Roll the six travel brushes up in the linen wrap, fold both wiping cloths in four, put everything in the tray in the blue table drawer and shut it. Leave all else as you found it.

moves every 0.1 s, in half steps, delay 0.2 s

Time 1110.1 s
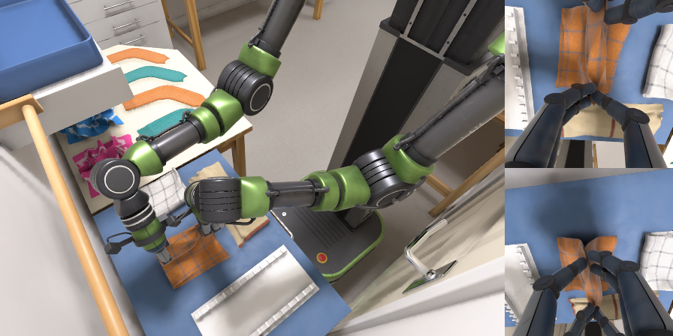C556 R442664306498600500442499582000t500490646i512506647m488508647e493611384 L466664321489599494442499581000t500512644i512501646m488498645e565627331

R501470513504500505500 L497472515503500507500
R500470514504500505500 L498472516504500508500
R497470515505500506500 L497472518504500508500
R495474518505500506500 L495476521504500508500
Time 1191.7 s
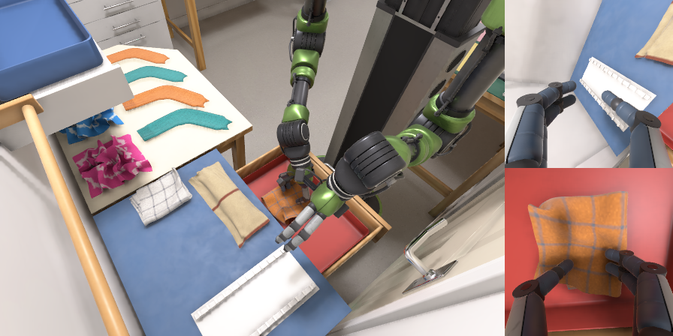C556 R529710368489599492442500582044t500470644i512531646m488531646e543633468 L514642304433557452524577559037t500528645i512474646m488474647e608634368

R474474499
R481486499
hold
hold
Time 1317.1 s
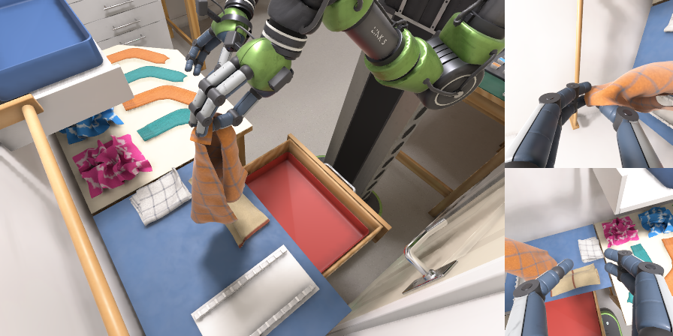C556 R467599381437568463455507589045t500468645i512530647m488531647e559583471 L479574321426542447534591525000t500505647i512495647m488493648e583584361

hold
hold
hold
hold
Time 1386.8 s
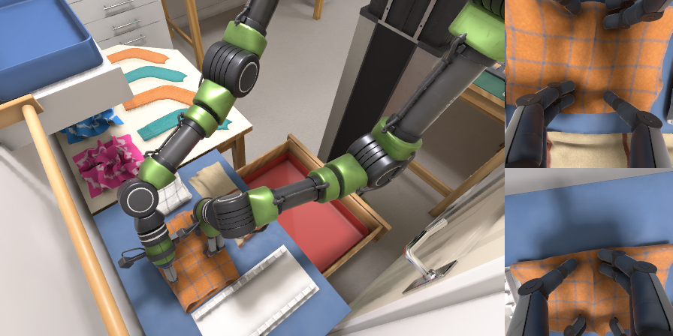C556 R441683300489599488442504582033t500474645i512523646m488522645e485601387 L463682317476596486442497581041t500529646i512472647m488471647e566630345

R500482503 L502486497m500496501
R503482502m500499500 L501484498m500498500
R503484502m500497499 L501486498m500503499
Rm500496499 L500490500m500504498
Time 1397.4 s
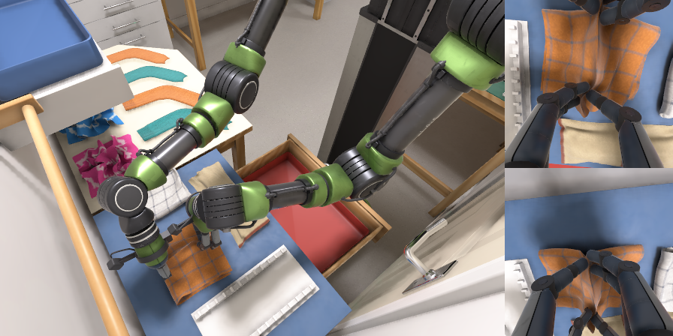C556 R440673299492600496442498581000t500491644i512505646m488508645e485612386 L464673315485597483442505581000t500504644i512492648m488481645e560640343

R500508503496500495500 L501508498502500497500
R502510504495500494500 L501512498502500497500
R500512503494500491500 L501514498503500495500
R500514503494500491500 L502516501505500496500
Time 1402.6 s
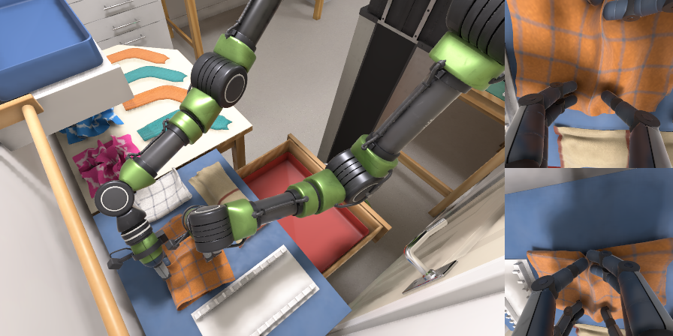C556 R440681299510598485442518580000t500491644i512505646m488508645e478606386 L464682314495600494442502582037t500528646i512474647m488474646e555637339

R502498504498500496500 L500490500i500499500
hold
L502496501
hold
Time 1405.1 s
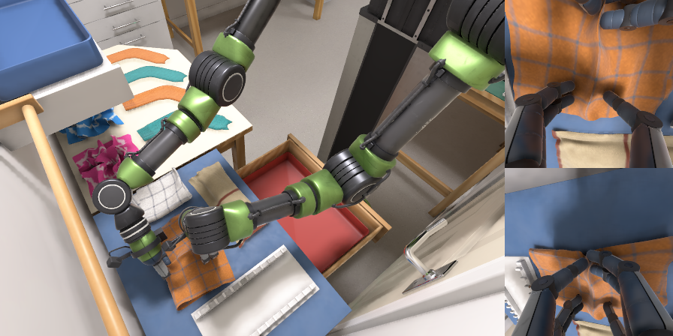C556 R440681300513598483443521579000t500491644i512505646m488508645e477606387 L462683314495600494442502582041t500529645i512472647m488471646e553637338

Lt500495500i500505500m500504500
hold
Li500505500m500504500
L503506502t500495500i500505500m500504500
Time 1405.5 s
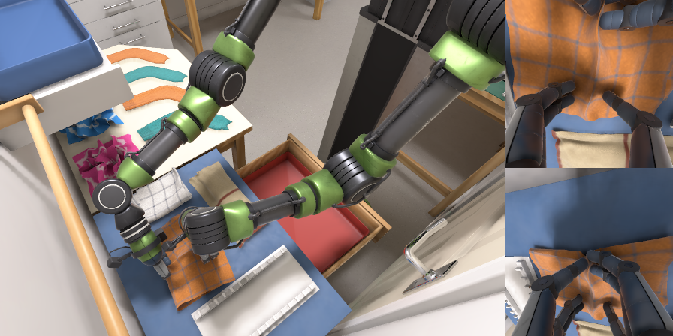C556 R440681300513598483443521579000t500491644i512505646m488508645e477606387 L461683314495600494442502582038t500528645i512473647m488472646e553637338

Li500505500m500504500
Lt500496500i500505500m500504500
Lt500496501i500505500m500504501
Lt500496501i500505500m500504501
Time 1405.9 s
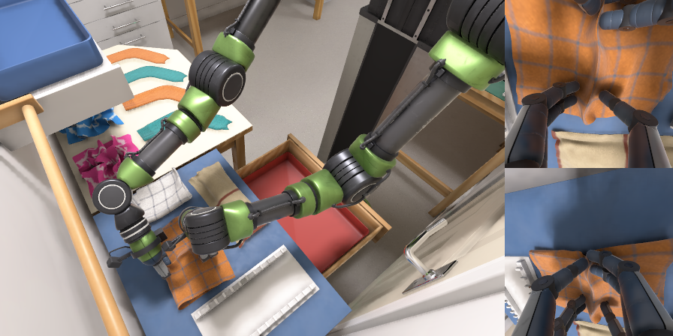C556 R440681300513598483443521579000t500491644i512505646m488508645e477606387 L461683314495600494442502582028t500523645i512479647m488476646e553637338

Lt500496500i500505500m500504500
Lt500495500i500505500m500505500
Lt500495500i500505500m500505500
Lt500495500i500505500
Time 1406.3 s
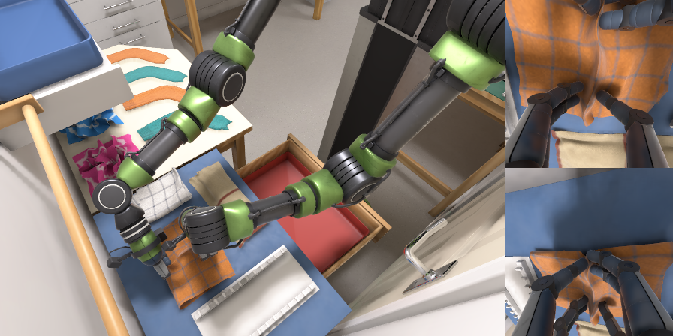C556 R440681300513598483443521579000t500491644i512505646m488508645e477606387 L461683314495600494442502582018t500518645i512486647m488481646e553637338

Lt500495500i500505500m500504500
Lt500495500i500506500m500505500
Lt500499500i500506499
Lt500501500i500507499m500505500
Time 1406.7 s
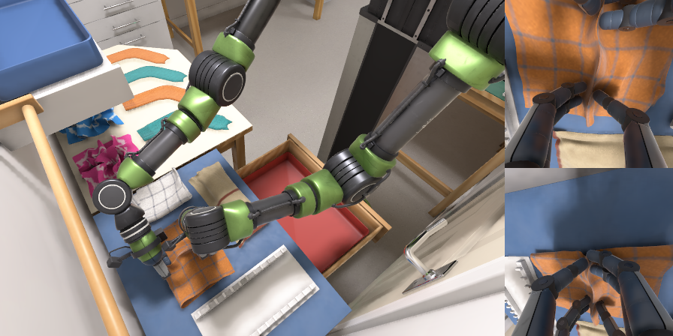C556 R440681300513598483443521579000t500491644i512505646m488508645e477606387 L461683314495600494442502582011t500514646i512489647m488484646e553637338

Li500507499m500505500
Li500507499m500505500
Li500507499m500505500
Li500502499m500505500
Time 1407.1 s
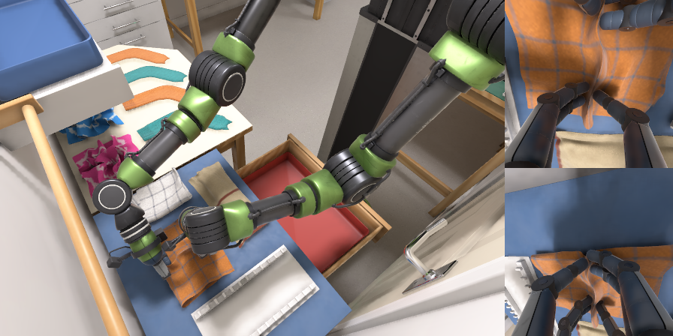C556 R440681300513598483443521579000t500491644i512505646m488508645e477606387 L462683314495600494442502582006t500515646i512494648m488489647e553637338

Lm500505500
Lm500505500
Lm500505500
Lm500505500
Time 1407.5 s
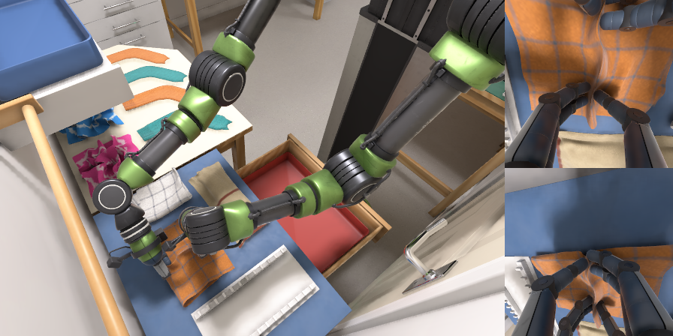C556 R440681300513598483443521579000t500491644i512505646m488508645e477606387 L462682314495600494442502582005t500515646i512494647m488493647e553637338

Lm500505500
Lt500494498i500506497m500504498
Lt500487495i500512495m500508496
Lt500481492i500516493m500512494
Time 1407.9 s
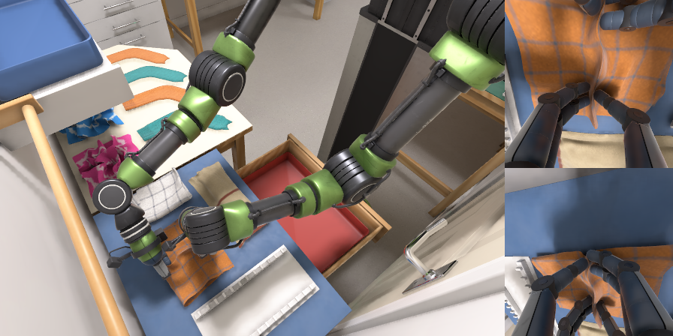C556 R440681300513598483443521579000t500491644i512505646m488508645e477606387 L462682314495600494442502582003t500515646i512494647m488497647e553637338

Li500515493m500512494
Lt500483492
hold
hold
hold
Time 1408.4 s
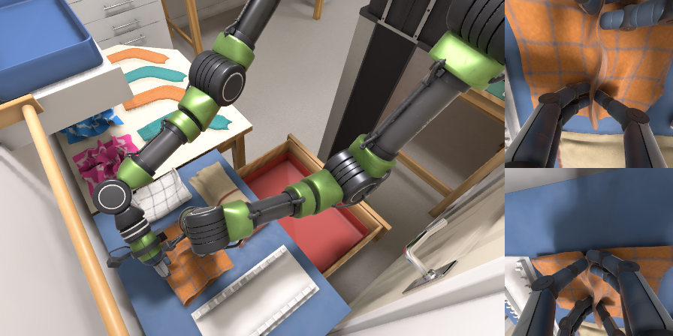C556 R440681300513598483443521579000t500491644i512505646m488508645e477606387 L462683314495600494442502582001t500514645i512495647m488497646e553637338

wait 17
R502496504 L503502502
R502494504 L503498502
R502490504 L503490502
R503488502 L502482501
R503482502 L502474501
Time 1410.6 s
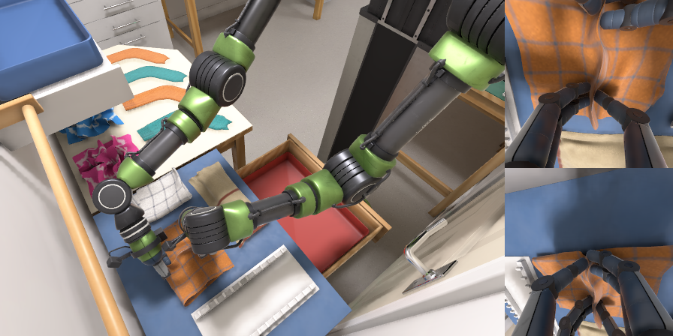C556 R440681300512598483443521579000t500491644i512505646m488508645e477607387 L462682314495600494442502582001t500514645i512495647m488497646e553637339

R503478502500500503500 L502470501
R502474504 L502470501500500503500
R503472502 L502470501
R503470502 L502472501
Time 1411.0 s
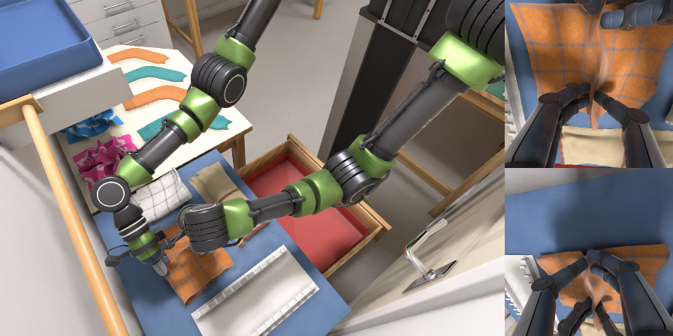C556 R440678300512598483443521579000t500491644i512505646m488508645e478608388 L462679314495600494442502582001t500514645i512495647m488497646e553636338

R503472502500500503500 L502470501500500503500
R502472504 L502470501
R500470503500500503500 L502470501
R502470501 L502470501499500502500
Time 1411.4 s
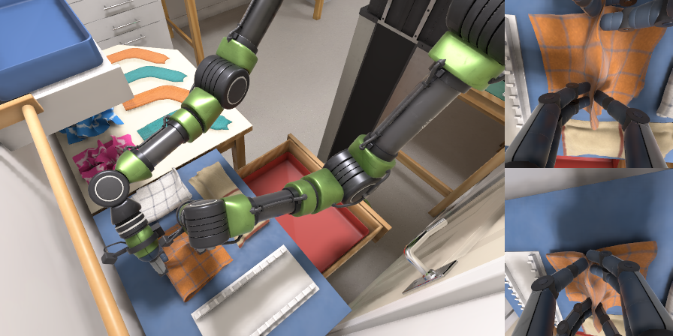C556 R440673300511598484443519580000t500491644i512505646m488508645e480611389 L462673314493600494442501582001t500514645i512495647m488497646e553636338

R503470502502500501500 L502470501
R503472502 L502470501500500503500
R502470504500500503500 L502472501500500503500
R500470503500500503500 L502472501
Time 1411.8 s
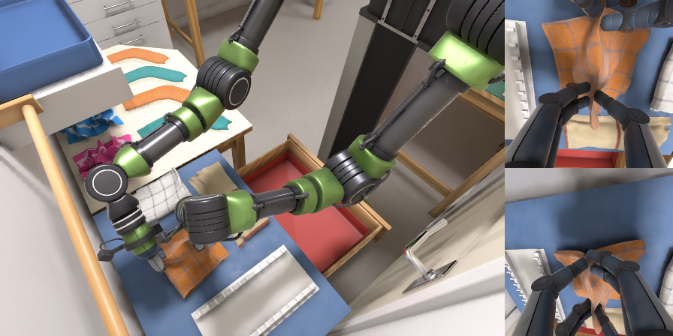C556 R440669300510598484442519580000t500491644i512505646m488508645e480611389 L462669314493600494442501581001t500514645i512495647m488497646e552636338

R502470501500500503500 L502472501499500502500
R502470501 L502470501500500503500
R503470502500500503500 L502470501
R502472501 L502472501500500503500
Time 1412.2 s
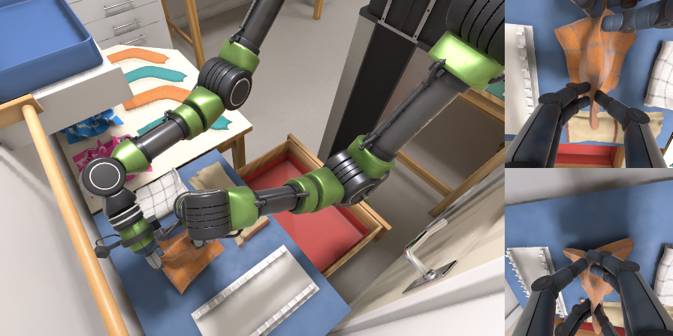C556 R440663300508598484442517580000t500491644i512505646m488508645e481612390 L462664314491599494442500582001t500514645i512495647m488497646e552636337

R502474501 L502474501
R502478501502500501500 L503480502
R503484502 L502484501
R502490501
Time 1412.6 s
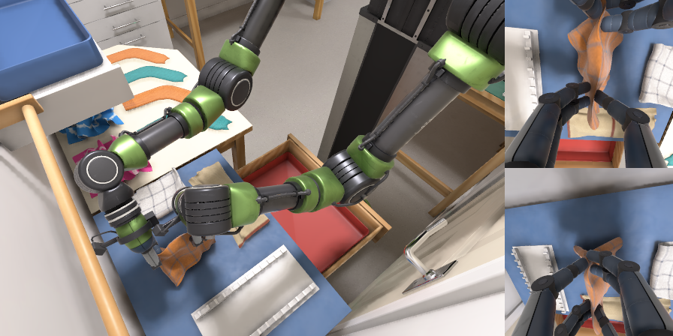C556 R440658300507599485442516580000t500491644i512505646m488508645e481612389 L462658313489599494442498582001t500514645i512495647m488497646e551635337

L502494501499500502500
hold
hold
hold
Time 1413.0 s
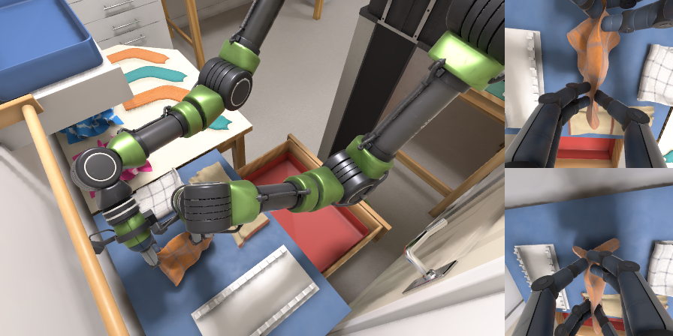C556 R440657300507599485442516580000t500491644i512505646m488508645e481612389 L462657313489599494442498582001t500514645i512495647m488497646e550635337

hold
hold
hold
hold
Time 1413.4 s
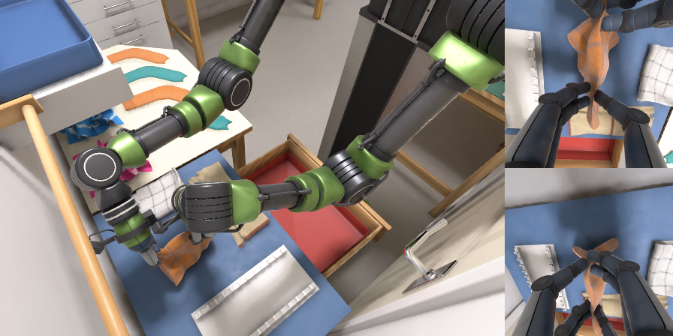C556 R440657300507599485442516580000t500491644i512505646m488508645e481612389 L462657313489599494442499582001t500514645i512495647m488497646e551635337

R500496503 L502496501
R500484503e497486498 L502484501e495486497
R502466501e497468498 L500466503e495470497
R502450501e497454498 L500450503e495454497
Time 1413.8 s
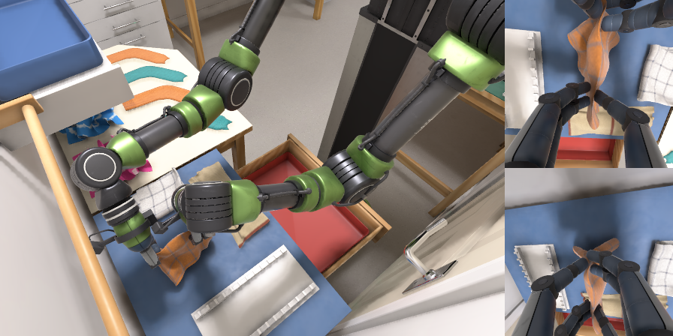C556 R440657300507599485442516580000t500491644i512505646m488508645e481612389 L462657313489599494442499582001t500514645i512495647m488497646e551635337

R503444502e497448498 L500444503e495448497
R503446502e498448499 L502448501e497448498
R502460501e498450499 L502460501e498452499
R502478501e498466499 L502478501e500470500
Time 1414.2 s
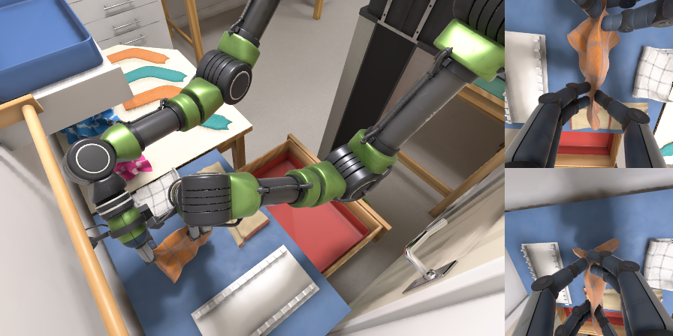C556 R440648300507599485442516580000t500491644i512505646m488508645e481603389 L462648314489599494442498582001t500514645i512495647m488497646e550627337

hold
hold
hold
hold
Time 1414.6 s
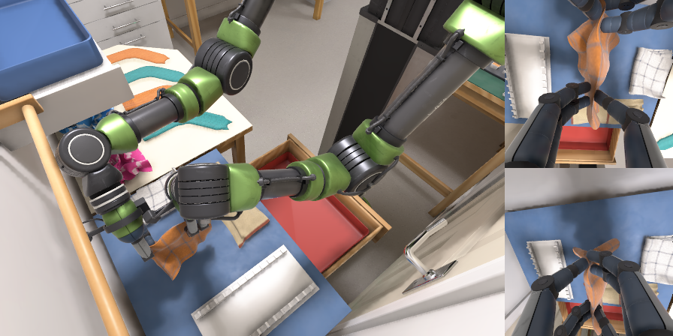C556 R440645300507599486442516580000t500491644i512505646m488508645e481600389 L462644314489599494442499582001t500514645i512495647m488497646e551623337

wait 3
B497500500
B487500501
B472500502
B462500502
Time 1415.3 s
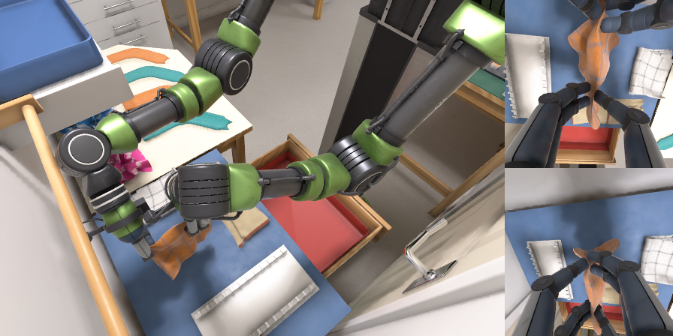C556 R440645300507599486442516580000t500491644i512505646m488508645e481600389 L462644314489599494442499582001t500514645i512495647m488497646e551623337

B463500501
B475500501
R494504498
hold
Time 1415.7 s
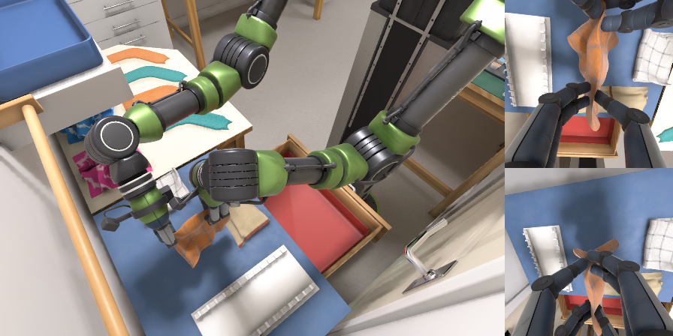C556 R453644308506599485442516580000t500491644i512505646m488508645e493601397 L475644322489599494442498581001t500514645i512495647m488497646e563623345

hold
hold
hold
hold
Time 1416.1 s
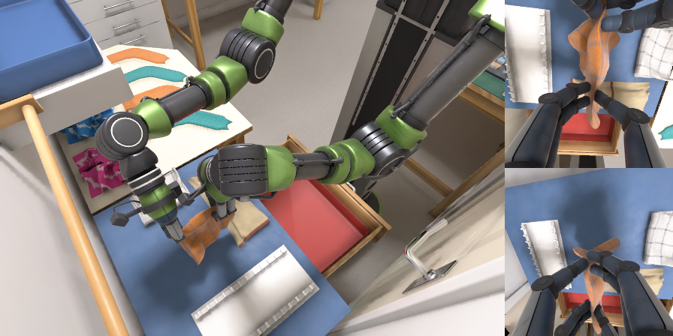C556 R453645308507599486442516580000t500491644i512505646m488508645e494599398 L475645322489599494442499581001t500514645i512495647m488497646e564623346

hold
hold
hold
hold
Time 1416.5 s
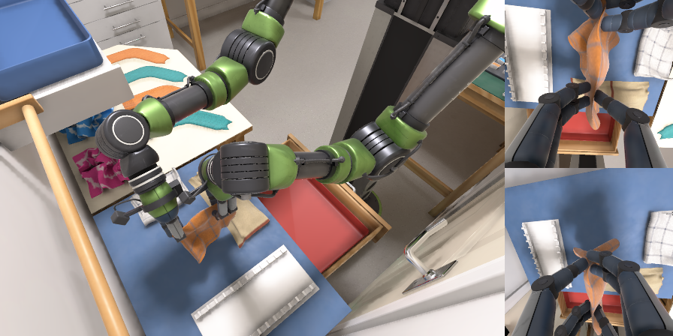C556 R455644309506599485441516580000t500491644i512505646m488508645e494600398 L477644323489599494442499581001t500514645i512495647m488497646e565623346

hold
hold
hold
hold
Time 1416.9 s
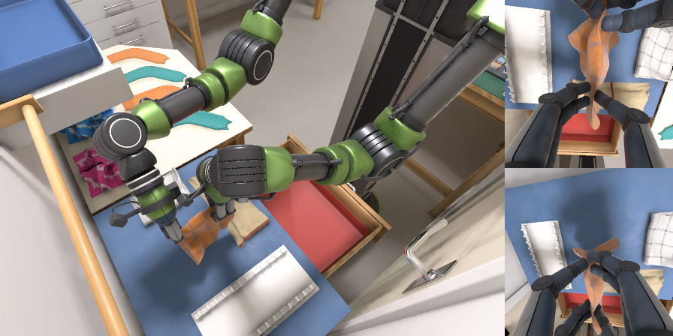C556 R454645308507599486442516580000t500491644i512505646m488508645e494600398 L476645322489599494442499581001t500514645i512495647m488497646e564623346

hold
R507500507 L505500506
R517498514 L517500514499500502500
R532498527499500502500 L532498527
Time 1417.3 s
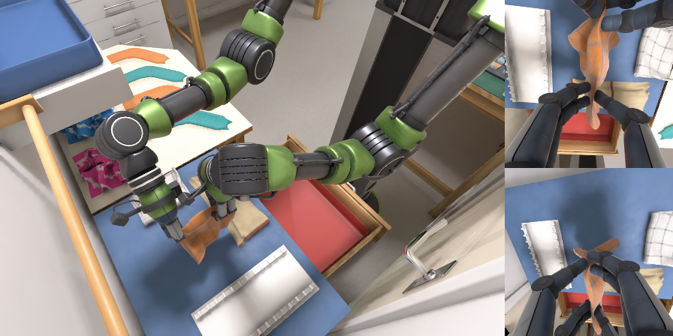C556 R454644308507599485442516580000t500491644i512505646m488508645e494600398 L476644322489599494442499581001t500514645i512495647m488497646e564623346

R543496536 L543498536498500503500
R550498543498502503500 L550498543499500504500
R554498545 L554500545499500504500
R555500546499502502500 L554500545499500504500
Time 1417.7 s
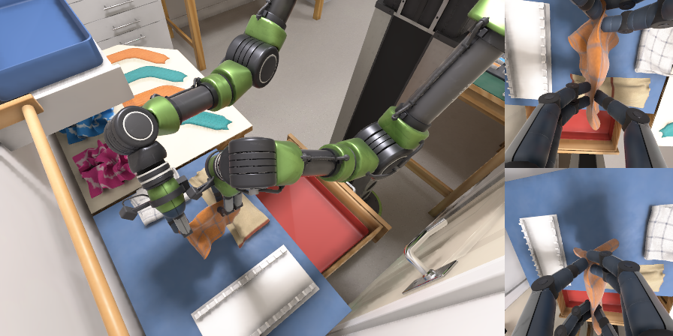C556 R458644312506599485442516580000t500491644i512505646m488508645e498606402 L480644326488599493442498581001t500514645i512495647m488497646e569626349

R557500545499502502500 L554500545498500503500
R557500545 L555498546498500503500
R557500545499500502500 L555498546499500504500
R555500546499500502500 L557500545499500504500
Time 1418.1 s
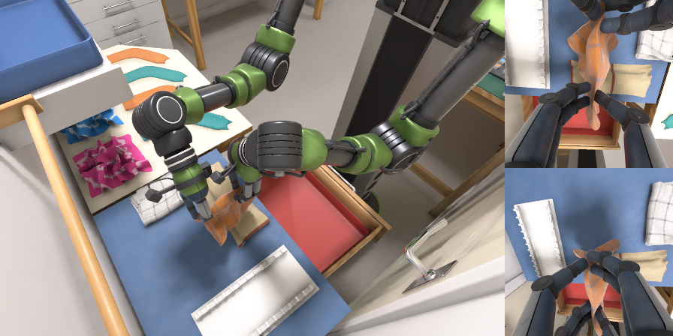C556 R468644320504599484442516580000t500491644i512505646m488508645e506616410 L490644334485599492442497581001t500514645i512495647m488497646e579630354

R555502546499500502500 L557502545
R555502546499500502500 L557502548499500502500
R555504546499500502500 L555504546499500502500
R557504545 L555504546500500503500
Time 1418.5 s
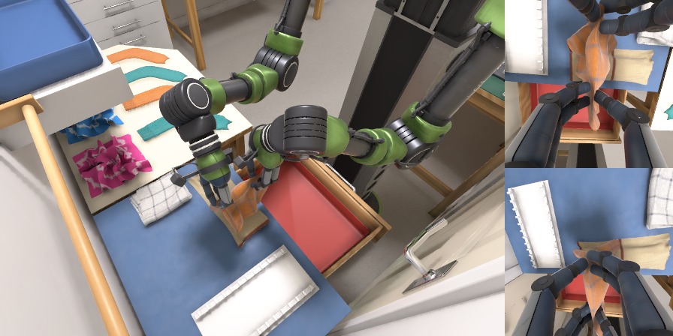C556 R479645329503598482442516580000t500491644i512505646m488508645e515624420 L501645343482598491442497581001t500514645i512495647m488497646e593633361

R558506546 L557506545500500503500
R557506545500500500500 L557506545
R557508545 L557508545
R557508545499500502500 L557508545500500503500
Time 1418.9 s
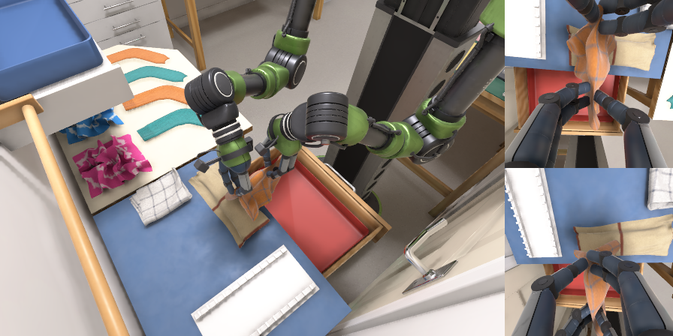C556 R488645336502598482442516580000t500491644i512505646m488508645e521628427 L510645350481598491442496581001t500514645i512495647m488497646e602634365

R557510545 L557508545
R557510545 L557510545
R555512544 L555512544
R553518542500500500500 L553518542
